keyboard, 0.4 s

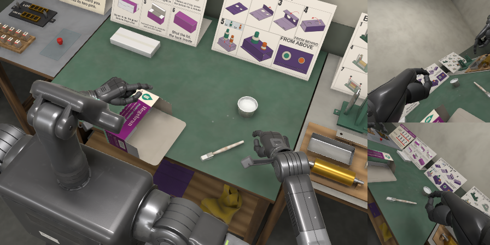R 242 994 613, -6 98 19, -1 -19 98, 0, tips 32 78 95, 29 110 122, 5 40 64, -10 38 59, -22 37 54. L -136 972 799, 66 70 25, -59 70 -40, 0, tips 33 -78 94, 29 -110 121, 6 -40 64, -10 -38 58, -22 -37 54. Base. Camera 1976, 1 81 59, 100 -1 0

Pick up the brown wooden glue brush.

R> d2 f1 L> d2 B 43 -89 -0.1
